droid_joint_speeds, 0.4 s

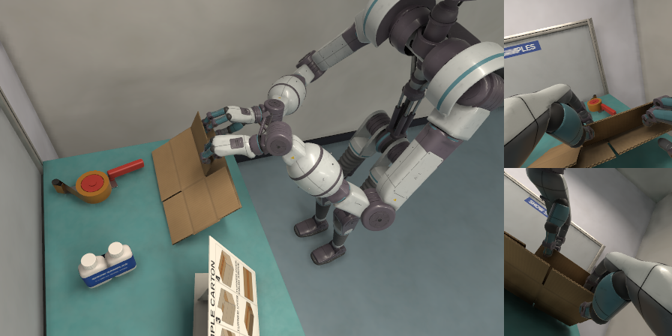R joints 16 33 -35 117 -51 -46 75, 678 -166 146, 83 -7 -55, 55 0 83, 25, tips 22 35 153, 30 81 155, 6 81 155. L joints 33 12 -27 110 10 -66 36, 723 -23 185, 34 -35 -87, -93 4 -37, 0, tips 22 -50 153, 30 -67 154, 6 -68 155. Torso joints 564. Base. Camera 974 701 1137, -30 -53 -79, -93 36 11

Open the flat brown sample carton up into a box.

[0.00, 0.00, 0.00, 0.00, 0.00, 0.00, 0.00, 0.93, 0.000, 0.019, 0.000, 0.000, -0.025, 0.000, 0.000, -0.022, 0.000, 0.00, 0.00, 0.00, 0.00, 0.00, 0.00, 0.00, 1.00, 0.000, 0.000, 0.000, 0.000, 0.000, 0.000, 0.000, 0.000, 0.000, 0.000, 0.000, 0.000, 0.000]
